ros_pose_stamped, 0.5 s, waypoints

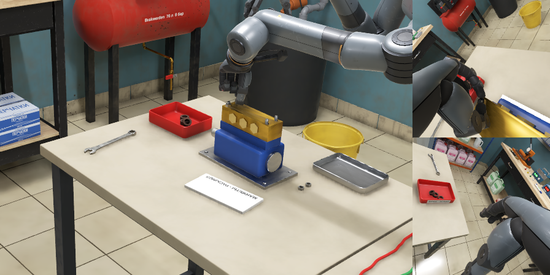R 479 -175 263, 0 0 -100, 100 0 0, 96, tips 17 -13 122, 29 106 123, 6 107 125, -18 107 121. L 567 162 143, -1 1 -100, -24 97 1, 1, tips 17 -32 107, 25 -57 109, 6 -44 70, -13 -41 62. Base. Camera 634 1745 787, 0 -90 -43, -100 -3 5
right_pose: {position: {x: 0.4787, y: -0.1748, z: 0.2634}, orientation: {x: 0.707, y: 0.707, z: 0.001, w: 0.001}}
right_gripper: {position: 0.0960}
right_thumb: {thumb_x: 0.0169, thumb_y: -0.0127, thumb_z: 0.1219}
right_index: {index_x: 0.0291, index_y: 0.1060, index_z: 0.1235}
right_middle: {middle_x: 0.0056, middle_y: 0.1070, middle_z: 0.1246}
right_ring: {ring_x: -0.0180, ring_y: 0.1068, ring_z: 0.1211}
left_pose: {position: {x: 0.5670, y: 0.1619, z: 0.1429}, orientation: {x: 0.119, y: -0.993, z: -0.006, w: 0.002}}
left_gripper: {position: 0.0014}
left_thumb: {thumb_x: 0.0170, thumb_y: -0.0321, thumb_z: 0.1070}
left_index: {index_x: 0.0248, index_y: -0.0565, index_z: 0.1089}
left_middle: {middle_x: 0.0056, middle_y: -0.0435, middle_z: 0.0701}
left_ring: {ring_x: -0.0133, ring_y: -0.0409, ring_z: 0.0621}
base: {forward: 0.0000, left: 0.0000, turn_left: 0.000}

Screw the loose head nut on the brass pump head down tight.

right_pose: {position: {x: 0.4799, y: -0.1745, z: 0.2629}, orientation: {x: 0.707, y: 0.707, z: 0.000, w: 0.000}}
left_pose: {position: {x: 0.5690, y: 0.1633, z: 0.1417}, orientation: {x: 0.199, y: -0.980, z: -0.002, w: 0.006}}
left_gripper: {position: 0.0093}
left_thumb: {thumb_x: 0.0170, thumb_y: -0.0272, thumb_z: 0.1071}
left_index: {index_x: 0.0250, index_y: -0.0624, index_z: 0.1090}
left_middle: {middle_x: 0.0056, middle_y: -0.0435, middle_z: 0.0711}
left_ring: {ring_x: -0.0133, ring_y: -0.0410, ring_z: 0.0632}
base: {forward: 0.0001, left: 0.0000, turn_left: 0.000}
